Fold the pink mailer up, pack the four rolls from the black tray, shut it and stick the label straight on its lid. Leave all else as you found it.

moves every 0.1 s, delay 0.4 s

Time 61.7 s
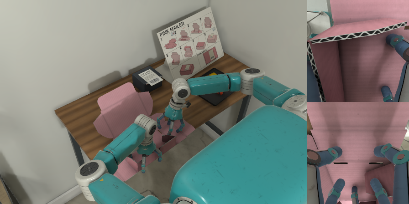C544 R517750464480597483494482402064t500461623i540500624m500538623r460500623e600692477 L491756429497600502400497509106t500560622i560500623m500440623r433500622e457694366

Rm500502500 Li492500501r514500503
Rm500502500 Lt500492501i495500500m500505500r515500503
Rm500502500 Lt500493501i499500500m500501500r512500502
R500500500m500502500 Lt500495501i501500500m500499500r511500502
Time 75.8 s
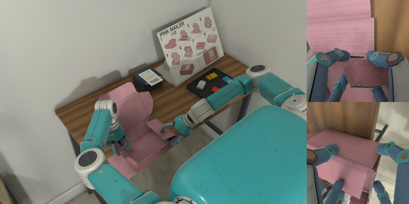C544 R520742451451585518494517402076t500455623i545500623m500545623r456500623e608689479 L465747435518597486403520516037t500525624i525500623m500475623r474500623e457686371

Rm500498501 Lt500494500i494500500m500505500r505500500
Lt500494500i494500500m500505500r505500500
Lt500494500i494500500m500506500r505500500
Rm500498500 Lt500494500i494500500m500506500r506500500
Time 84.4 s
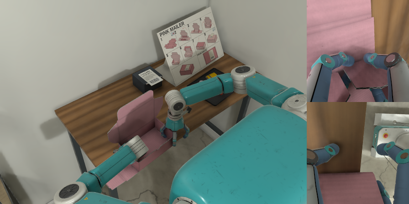C544 R524756459503600498494498400077t500455623i545500623m500545623r460500622e592688476 L470754430471585544408463511033t500525623i521500621m500479621r475500623e445696348

Rm500497500r494500503 L513476500492498488500i487500504m500515504
Rr493500503 L517483507491497487500m500513503
Rr492500503 L521491513491498486500
L522496516491498486500m500504500
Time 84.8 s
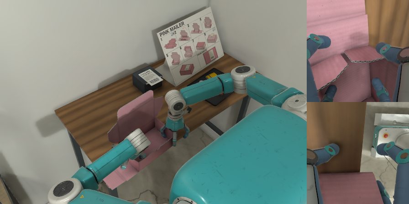C544 R524756459503600498494498400077t500455623i545500623m500545623r459500623e592688476 L473741426474588541406467511090t500544623i556500620m500440620r457500623e442690348

Rr491500503 L522498517492498486500
Rr490500503 L522499517492498486500i499500500
Rr489500502 L522500517491498486500
Rm500497499r488500502 L521501518492498487500
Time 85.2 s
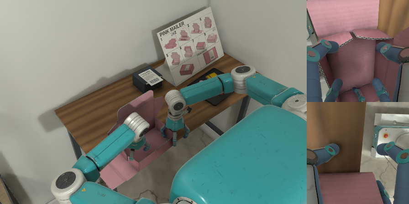C544 R524756459503600498494498400077t500455623i545500623m500545623r459500623e592688476 L481735429492596528401488511076t500544623i545500623m500455623r457500623e444687354

L518508518498499490500
Rr487500502 L515516518503499492500
Rr486500502 L512521517505499493500
L512522518506500493500
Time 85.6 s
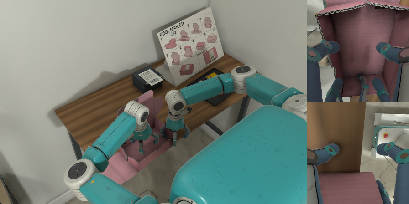C544 R524756459504600498494498400077t500455623i545500623m500545623r459500623e592688476 L492735436511598516401510508074t500544623i544500623m500456623r457500623e451688363

Rr485500502 L512520518506500495500
Rr484500502 L512518517505500496500
Rm500497500 L512514515
Rr483500502 L510509512
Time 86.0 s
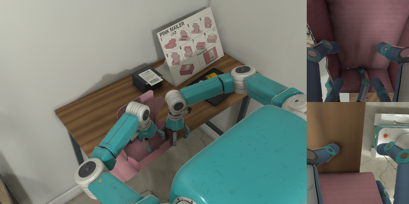C544 R525756459504600498494498400076t500455623i545500623m500545623r459500623e592688476 L498742444523595520403522507074t500544623i544500623m500456623r457500623e457693367

Rr482500501 L509504511
L508503509
Rr481500501 L505506505
Rr481500501 L502509502
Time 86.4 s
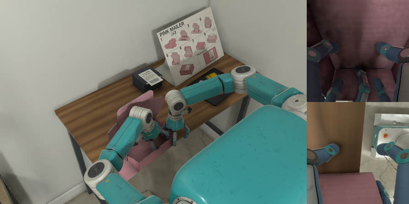C544 R525756459504600498494498400076t500455623i545500623m500545623r458500623e592688476 L504749451528593525404526509074t500544623i544500623m500456623r457500623e463698369

Rr480500501 L500511501
Rm500498501 L500511501
Rr479500501 L500512501
Rm500499501 L500512501500500499500t500500501
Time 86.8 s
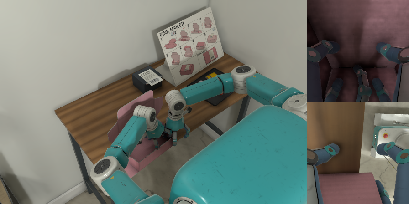C544 R525756459504600498494498400076t500455623i545500623m500544623r458500623e592688476 L506752453527593525404526509074t500544623i544500623m500456623r457500623e467698372

hold
Rr479500501
R501508501m500500499
R500498500r478500500 Li500500502r499500500
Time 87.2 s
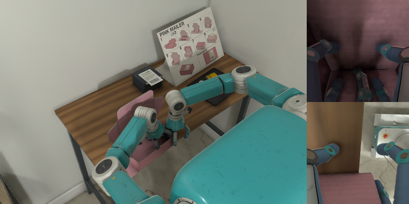C544 R525756459504600498493498400075t500455623i545500623m500544624r457500623e592688476 L507752454526593525404525508074t500544622i544500622m500456623r457500623e468699373

R499485498m500501499r479500500
R498474498r493500499 Lt500500501
R499469500m500501500r512500500 Lt500500501
R500469501m500501500r517500499 Lt500500501i500500502
R499471502r514500499e499483504 Lt500500501r498500499
R500481504498497502500m500499500r508500499e503487504 Lt500500502
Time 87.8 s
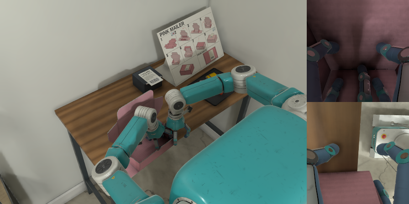C544 R525753458506600498493498400075t500455623i545500623m500544623r439500624e591687477 L507752454526593525404525508074t500544623i544500622m500457623r457500623e468699373

R501493506496494504500 Lr497500500
R502499507496492506500 Li500500502
R502500508496492506500 Lm500499501r496500500
R501500507496492506500
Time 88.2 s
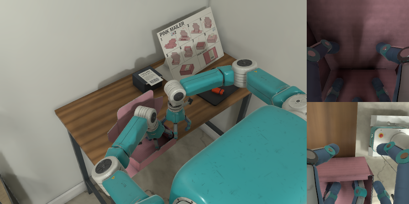C544 R525740458507600498493498400077t500455623i545500623m500546623r452500623e591680478 L507752454526593525404525508073t500544623i544500623m500457623r458500623e468699373

R501500507496492506500 Lm500498501r496500500
R502500507496492506500 Lm500498500
R502499508495493506500 Lt500501500
R501499508495493506500
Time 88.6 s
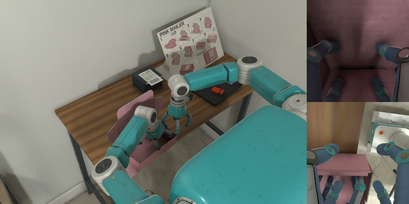C544 R525738460500600493504493400077t500455623i545500623m500545623r455500623e596679480 L506752454526593525403525508073t500543624i544500623m500457623r457500623e468698373

R501500508496492506500
R501500507496492506500 Lt500502500
R501501507496493505500
R501507505498496503500
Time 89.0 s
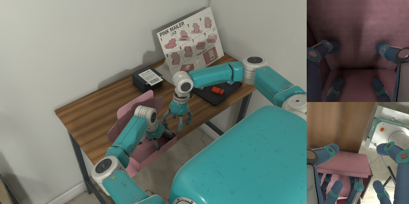C544 R526738462492599486516487402077t500455623i545500623m500545623r455500623e601680481 L506752454526593525403525508073t500543624i544500623m500457624r457500623e468698373

R500512502 Li501500501r496500501
R500515501
R500514502
R500513501 Lr496500500
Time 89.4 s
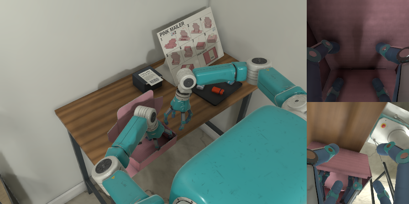C544 R527738465486597479529483406077t500455623i545500623m500545623r455500623e606681481 L506752454527593524404525508073t500543623i544500623m500457623r457500623e468698373

R501516502 Lm500500499
R501516502r499500502
Rr499500504 Lt500502501
hold
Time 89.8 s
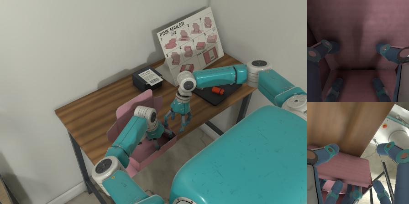C544 R526743465485596478530484406077t500455623i545500623m500545623r456500622e606684481 L506752454527593524404525508074t500543623i544500623m500456623r456500624e468698373

Rr499500505 Lt500503501m500500501
Rr499500505
R501516502r499500505
R501520502r499500505
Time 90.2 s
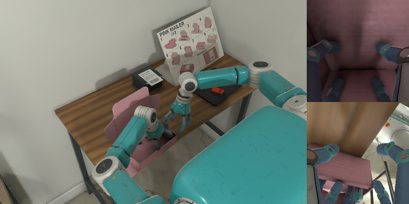C544 R526744465481596478531484406077t500455623i545500623m500545623r455500620e608685480 L506752454526593525404525508073t500543623i544500623m500456623r456500624e468698373

R501523502
R501525502r498500506
Lr497500499
Rr497500506 Li502500502
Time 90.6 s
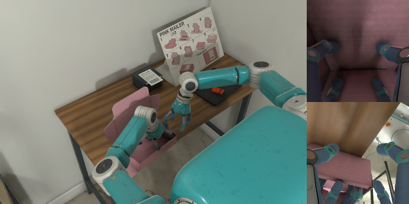C544 R526743465481595478532484406077t500455623i545500623m500545623r456500621e608685480 L506752454526593525403525508074t500543623i544500623m500456623r456500624e468698373

Rr497500506 Lm500500499
Rr497500507
R501523502 Lr496500500
R501514502 Lm500499500
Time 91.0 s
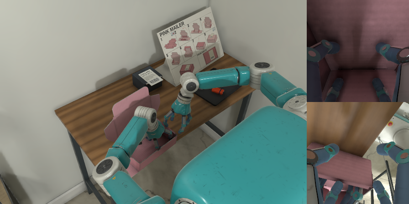C544 R526744465478595477532485407077t500455623i545500623m500545623r456500621e609686480 L506752453526593525404525508073t500543623i543500623m500456624r456500623e468698373

R501504501
R500495500
R499488500r497500502 Lt500504501
R497489499r497500500 Lr495500501
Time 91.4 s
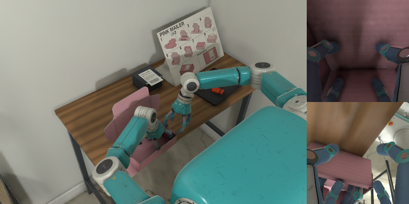C544 R526744465478595477533485407077t500455623i545500623m500545623r456500622e609686480 L506752453526593525404525508073t500543623i543500623m500457623r457500623e468698373

R498495499r501500496
R499504500r502500496
R499509501 Lt500504500r496500500
R500512502r500500498
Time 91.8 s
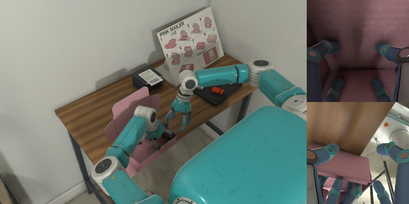C544 R527740465483596478530483406077t500455623i545500623m500545623r453500628e608683481 L506752454526593525404525508073t500543623i544500623m500456623r457500623e468698373

R500512502
R500513501 Li503500502
R500516501
R501515502
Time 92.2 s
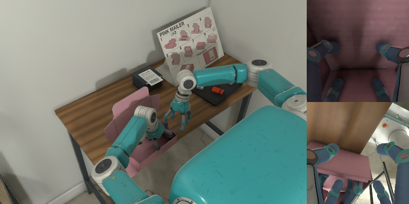C544 R526741464485597478530483406077t500455623i545500623m500545623r455500624e606684481 L506752454526593525404525508074t500543623i544500623m500456623r456500624e468698373

Rr500500503
R501509502500500497500
Rr509500502 L500512500
Rr510500501 Lt500505501
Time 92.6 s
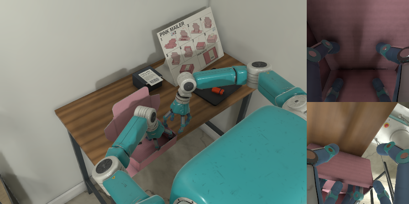C544 R526743464483596478531484406077t500455623i545500623m500545623r455500621e606685480 L506752454527593524404525508074t500543623i543500623m500456623r456500623e468698373

R501500502r512500501
R499496502r512500500 Lr497500499
R499489502r513500499
R502480503r513500499
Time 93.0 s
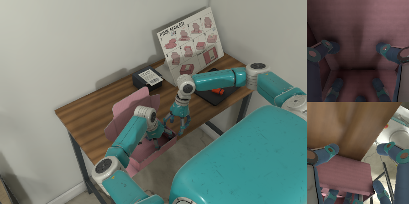C544 R526747464485596478531483406077t500455623i545500623m500545623r448500623e606687480 L507752454527593524404526508074t500543623i543500623m500456623r456500623e468698373

R505476504r512500498e505484505 Lr496500500
R504486503r507500499 Lt500505501i504500501
R501499502r497500500
R500507501r493500500
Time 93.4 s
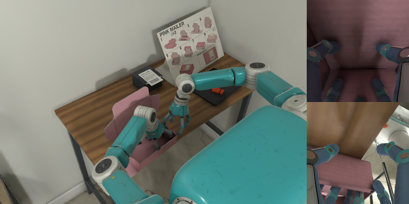C544 R525745464485596478531483406077t500455623i545500623m500545623r452500624e605686480 L506752454527593524404526508074t500543623i544500623m500456623r457500623e468698373

R500509501
R500510501
R500510501r498500500 Lt500510501i508500501m500496501r491500500
Lt500514501i513500501m500491501r487500500
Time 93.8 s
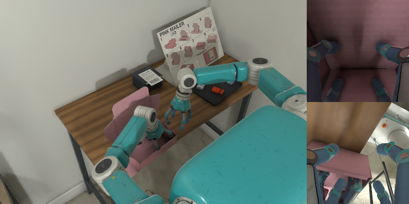C544 R526739465485596478530483406077t500455623i545500623m500545623r462500623e606682481 L506752454527593524404526508074t500543623i544500623m500456623r457500623e468698373

R500504502 L501512501t500516500i514500500m500490500r486500499
Rr498500501 Lt500517499i516500500m500491499r486500499
Lt500518499i517500500m500490499r485500499
Rr498500502 Lt500520499i518500500m500489499
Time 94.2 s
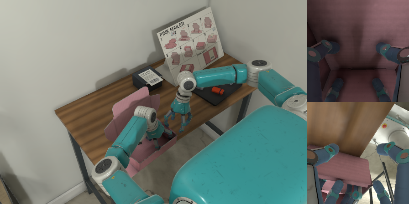C544 R526743465485596478530483406077t500455623i545500623m500545623r457500622e606684481 L506752454527593525404525508074t500543623i544500623m500456623r456500623e468698373

Rr497500502 Lt500520499i520500499r484500498
Lt500521499i521500499m500488499r483500498
Lt500522499i523500499m500487499r482500498
Lt500522498i524500498m500486498r481500497
Rr496500501 Lt500523498i525500498m500485498r480500497
Lt500524498i527500498m500484498r479500497
L501511501i528500497m500483498r478500497
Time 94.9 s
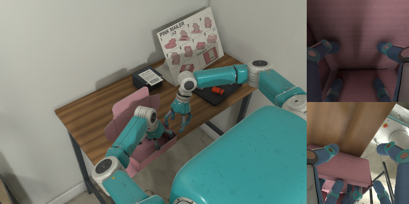C544 R527743465484596478531483406077t500455623i545500623m500545623r457500623e607684481 L506752454526593525404525508078t500545623i544500623m500454624r454500623e468698373

Rr495500501 Lt500524498i529500497m500482498r477500497
Lt500523497i530500496r476500496
Rr495500502 L502511502i530500496m500481497r476500496
Li530500495r475500495
Rr494500501 Lt500517498i530500495m500480497r474500495
Rr494500501 Lt500515498i531500494r473500495
R500505501 Lt500513498m500479496
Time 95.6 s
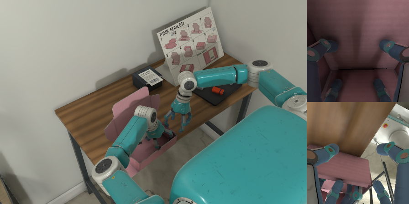C544 R527743465484596478531483406077t500455623i545500623m500545623r457500623e607684481 L506752454526593525403524508084t500550623i547500623m500453623r454500624e468698373

R499508501r493500501 Lt500512499i531500494r472500494
R499512501 Lt500510499m500479496r471500494
R500516501 Lt500509500m500478496
R500518501r492500502 Lt500508500i530500494r471500493
R500518502 Lt500507500m500478496r470500493
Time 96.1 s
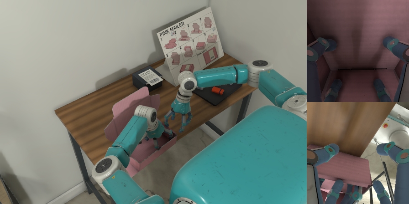C544 R527743465484596478531484406077t500455623i545500623m500545623r456500623e607684481 L506752454525594524403524508090t500555622i549500623m500452623r453500624e468698373

Rr492500503 Lt500506500
Rr491500504 Lt500505500m500478496r470500493
Lt500504500
Lt500503500m500478496
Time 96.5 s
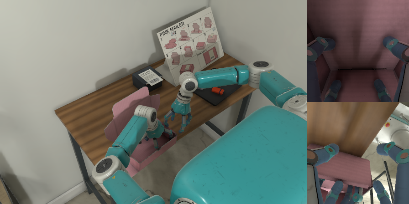C544 R526743465481596477532484406077t500455623i545500623m500545623r457500621e608685481 L506752454525594524403524508091t500555623i551500623m500451623r452500623e468698373

R500518501r491500505 Lt500502500i528500494r469500492
R500520501 Lt500501500m500477496
R500523502r490500505 Lr469500492
R500524502 L504512502t500500501i527500495r469500492
Rr489500506 Lt500499500m500478496
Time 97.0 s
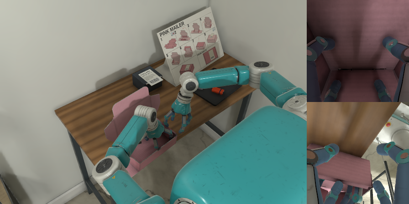C544 R526744465480595477532484407077t500455623i545500623m500545623r456500621e608685481 L506752454525594524403524508091t500555623i552500623m500450623r451500623e468698373

R500524502 Li526500495
Rr490500506 Lt500498500
hold
Lt500497501i525500496m500479496r471500493
